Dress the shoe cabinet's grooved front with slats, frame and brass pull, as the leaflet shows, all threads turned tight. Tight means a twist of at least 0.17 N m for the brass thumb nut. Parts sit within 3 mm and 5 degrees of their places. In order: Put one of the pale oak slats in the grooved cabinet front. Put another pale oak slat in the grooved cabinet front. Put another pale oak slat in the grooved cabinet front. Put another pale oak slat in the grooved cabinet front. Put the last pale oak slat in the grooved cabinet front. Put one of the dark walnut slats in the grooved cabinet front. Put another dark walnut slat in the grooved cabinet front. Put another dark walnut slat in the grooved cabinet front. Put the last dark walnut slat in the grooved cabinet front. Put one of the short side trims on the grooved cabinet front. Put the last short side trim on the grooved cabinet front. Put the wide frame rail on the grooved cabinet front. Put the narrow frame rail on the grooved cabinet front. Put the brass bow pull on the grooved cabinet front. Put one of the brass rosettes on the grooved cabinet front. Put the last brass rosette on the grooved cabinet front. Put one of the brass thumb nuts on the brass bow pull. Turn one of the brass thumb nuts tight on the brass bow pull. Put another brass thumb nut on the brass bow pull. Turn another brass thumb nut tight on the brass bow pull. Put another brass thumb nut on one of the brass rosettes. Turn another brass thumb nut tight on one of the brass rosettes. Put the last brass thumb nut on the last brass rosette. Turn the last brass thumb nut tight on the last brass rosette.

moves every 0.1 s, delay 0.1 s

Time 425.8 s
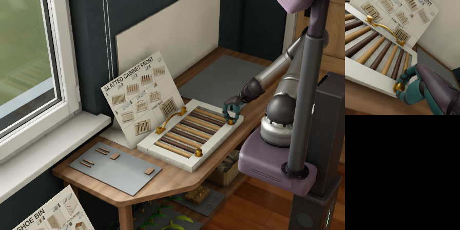C533 R561827745500600499441501581018t514529624i524561625m506563625r490542557l478541551e631710698

R501499499501573500500e487539521
R500499499501572499500
R500499499501572499500e460531527
R500499499501572499500
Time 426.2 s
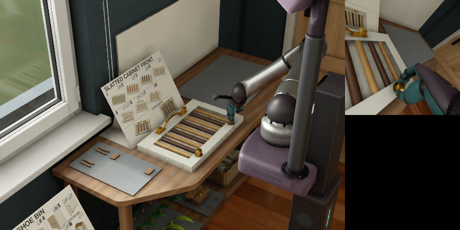C533 R561827745499600499521501598018t515529624i524562625m506563625r490542556l478542551e624721706

R500499498500573499500e456535522
R500499498500573499500
R500499498500572499500e465537514
R500499498500572499500e469530510
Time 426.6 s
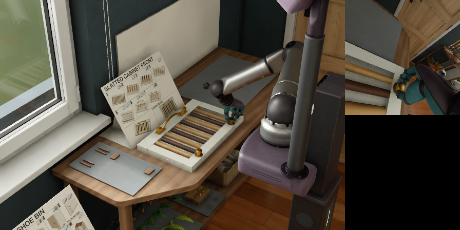C533 R561827745499600500587501549018t515529624i524562625m506563625r490542556l478542551e611732712

R500499498499559499500t501505499i499496499m500497499e473517507
R500499498499537499500t500501500i500500501m500500501
R500499498500515500500t500498500i500502500m500502500
R500499498500502500500t500496500i500504500m500504500
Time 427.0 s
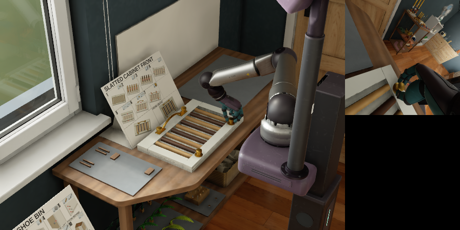C533 R561827745500600500599500490020t515528625i524563626m506564626r490542556l478542551e605737714

R500499499500486500500t500496500i500504499m500504499
R500499500500464500500
R500499500500444500500t500499500i500503500m500502500r500500503l500500502
R501499499500433500500r500499504l500499503e524469491
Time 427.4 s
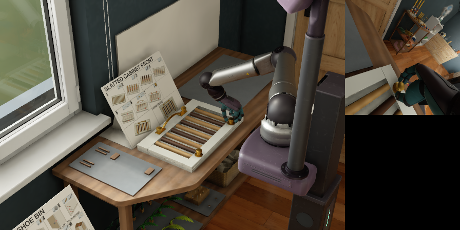C533 R561827745500600500599500511028t515524625i524567625m506568625r490542556l478542551e607732713

R501499498500430500500t500501500r500497505l501498506
R500499498500429500500r500499506e537468484
R500499498500429500500i499500500l500500503
R500499498500429500500r500501503l500500502e544472477
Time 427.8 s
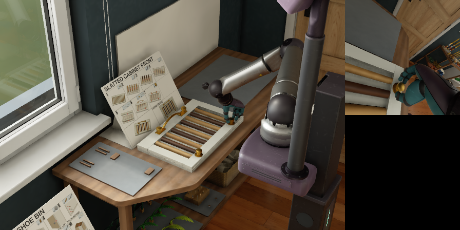C533 R561827745501600500553500585028t515525625i524568626m506568625r490540564l479540557e617722708

R500499498500429501500r500500502l500500502
R500499498500429501500e540475473
R500498498500429501500
R501498498500429501500l500499501
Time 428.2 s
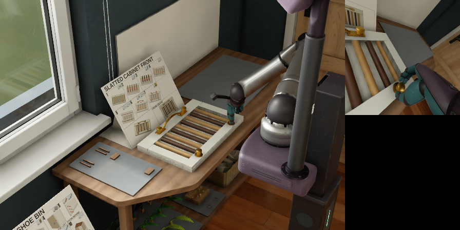C533 R561828745501600499474501596028t515525625i523568625m506568625r490540565l479540559e629713700

R501498499500428501500t500506500i500495500m500495500
R501498499500428501500
R501498499500440501500i500495500m500495500
R502498500500462501500t500500499i500494500m500495500
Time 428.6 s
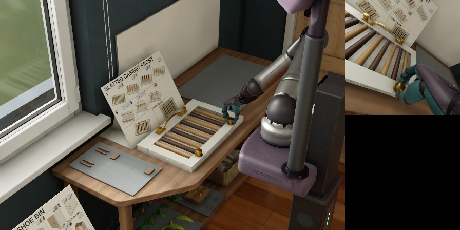C533 R561827744501600500412501548021t516528625i523564626m506564625r490540566l478539560e625705699

R502499500499482501500t499500499i500495500m500499500
Rt499503499i500499499
R501500499500509500500t500509498i500498498m500497498l500500499
R500500500500532500500t501513497i499496498m500495498r500500497l501500497
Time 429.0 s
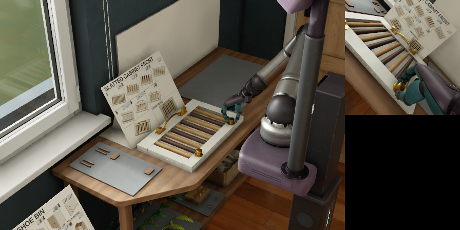C533 R561827745500600500406500533020t516528624i524563626m506564626r490540566l478539560e624705700

R500499500501552500500t500510498
R500499499500564500500t501509498l501501497e526520496
R500499499500567500500t501511498r499500497l501501497
R501499499500568500500t503512497i499496499m499495498
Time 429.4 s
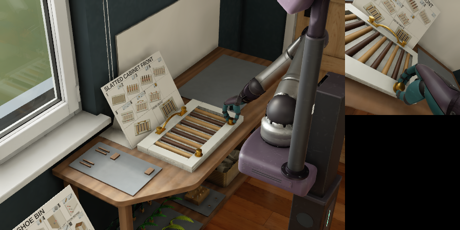C533 R561827745500600499446500584018t514529624i524562625m507563625r490540562l479539556e631709698

R501499499501569499500t504513497i499495499m499494498r500500497l500500498e487532519
R501499499501569499500r500501497l500500498
R501499499501569499500l500500498e462530526
R500499499500569499500t506512497i499493498r500501497l500501498
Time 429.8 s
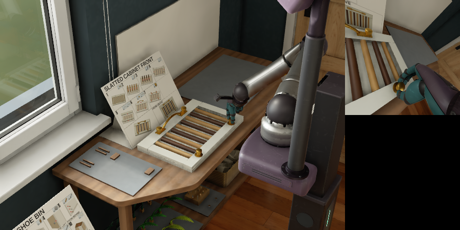C533 R561827745499600500512500599017t512530624i524563626m506563625r490541559l479540553e625719705

R499499499500557499500e463527520
R498499499500536499500t509512497r500501498l500501499
R498499499
hold
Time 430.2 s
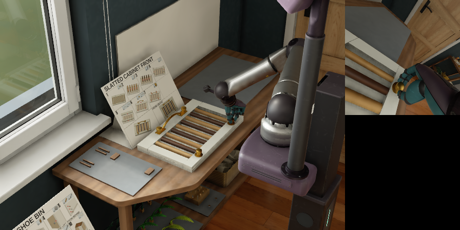C533 R561827744500600500565500576016t511531624i525563626m506561625r490542557l478541552e617726710

Rt511512497i497492497m500497498r499501499l500501499
hold
Rt506509498i498493498m500498499
R499499500t500503499i500497499m500499500r501500500
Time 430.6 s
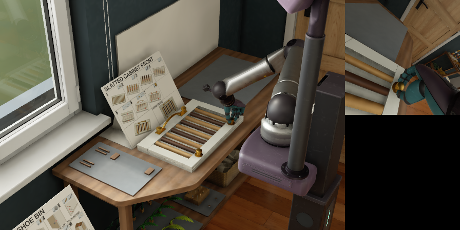C533 R561827744500600500567500575017t514530624i524563626m506562625r490543556l478542551e616726710

Rt497499500i501501500m500501500l500499501
R499499500500499500500t498497500i501503500m500503500
R499499500500496500500t499495500i500505500m500505500
R499499500500490500500t502495500i499505500m500505500r500497503l501499504
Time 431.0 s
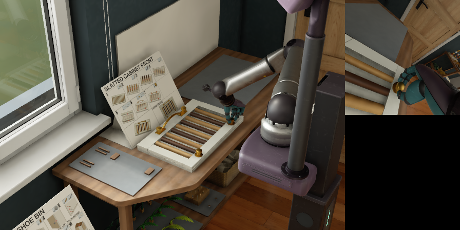C533 R561827745500600500566500575022t511528624i525565626m506564625r491542556l478541551e616726710

R500499499500486500500t503497500i499503500m501504500r499498506l501499503
R501499499500488500500r499499505l501498504
Rr500500503l500499504
R500499499500497500500r500500502
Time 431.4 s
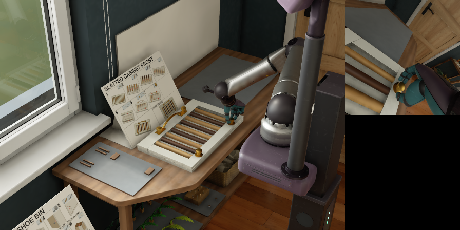C533 R561827745500600500556500583030t514525624i524569626m506569625r490540561l479539555e618724709

Rt501505500i500494500m500496500r500500505l500500504
hold
Rt501505500i500494500m500495500
Rt500504500i500494500m500495500
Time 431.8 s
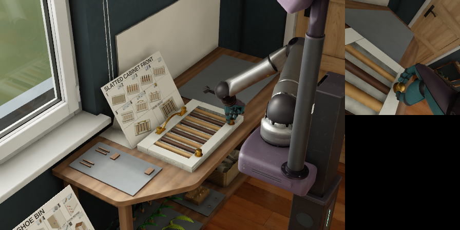C533 R561827745500600500554500584021t515528624i524564626m507566625r490540566l478539560e618724709

Rt500499500i500494500m499500500
Rt501505499i499496499m500498499r500500499l501500499
R500500498t502518494i498492496m499492496r500500497l501500497
Rt503523492i498490496m500490496
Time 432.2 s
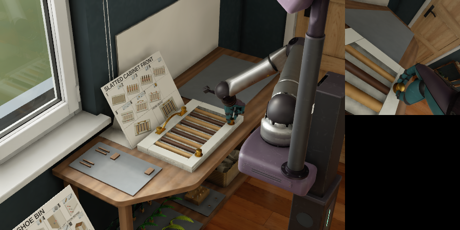C533 R561827745500600500554500584019t515529624i524561626m506565625r490540566l479539560e618724709

R501499498501502500500t502521493i498490496r500500497l501500497
R501499499501512500500t502520493i498489496m500490496r500500497l501500497
R501499499500524500500e488513506
R501499499500534500500t502522492i498488496m499489496r500500497l500500498
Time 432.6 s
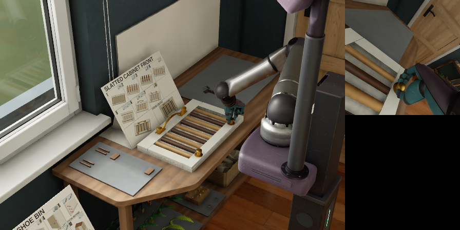C533 R560827745500600500560500580017t515531624i524561625m506564625r490540562l479539556e616725710

R501499499500538500500t504525491i497487496m499487495r500500497l500500498
R502499498500539500500t506527489i497486495m499486494l500500498
R502499498500539500500t508529489m499485494r500501497l500501498e482519507
R502499497500539500500
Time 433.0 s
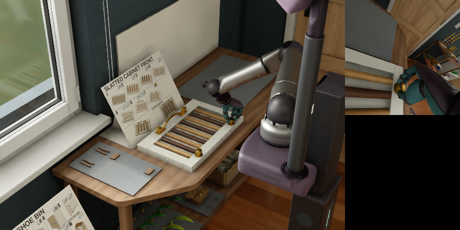C533 R560827745500600500590500544015t510532623i525559625m506564625r490540558l479539553e610731712

R502499498500539499500t510529489l500501499
R502499497500539499500t512529488m500485493r499501499l500501499
R502499498499537500500
R501499497499527500500t515529488m500484493r500501499l500501499
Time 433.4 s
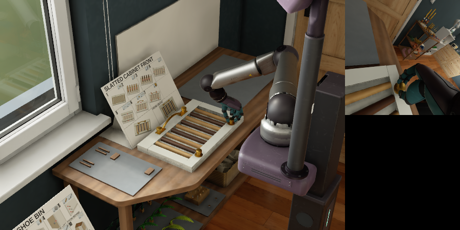C533 R561827745500600501600499506014t508532623i525558625m505564625r490541557l478541552e606736714

hold
R500499498500506500500t518528488r500502499
hold
Rt519529488i496488495m500483492
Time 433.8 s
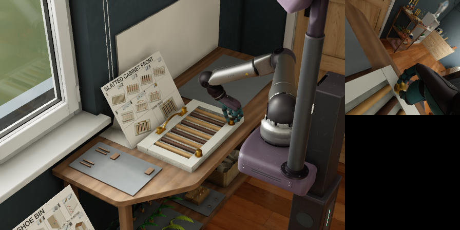C533 R561827745501600500599499489014t506533623i525557625m506565625r490543556l478541551e605738714

hold
R500499498500499500500t511515496i498494498m499491497
R500499498500497500500t499500500i501500500m499500500
R500499498500494500500t496498499i500502500m499502500
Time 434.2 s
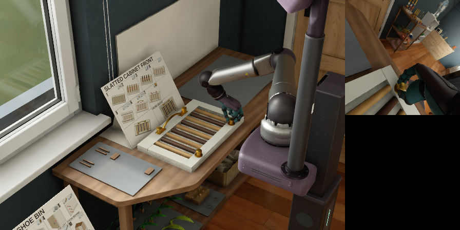C533 R561827745501600500599499490015t509531624i525558625m506566625r490543556l478541551e605737714

R500499498500492500500t497497499i500504500m500504500
R500499498500492500500t501494500i501509500m500506500r500499502l500499501
Rt505494501i500510500m500504500r500498505l501497503
Rt506496501i498508500m500499500r500499504l501498505
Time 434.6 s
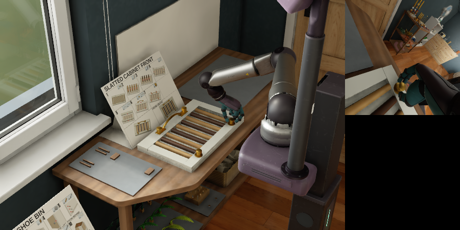C533 R561827745501600500600499498028t509526623i526566625m506572625r490542558l478540552e605736714

Rt505499501i498503500r500498506
Rt503500501r500499505l500500502
Ri500499501l500501503
Rt502500500m500501500
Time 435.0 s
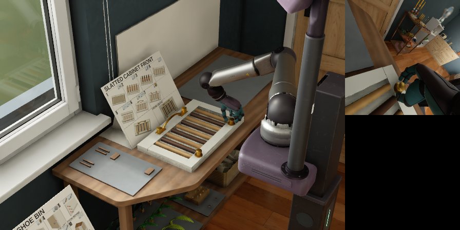C533 R561827745501600500600499498030t514524625i524569626m506569625r490541564l478539557e605736714

Rm500501500r500500502l500500503
R500497499
R500488499
R501477498500499501500t500495500i500506500m500505500
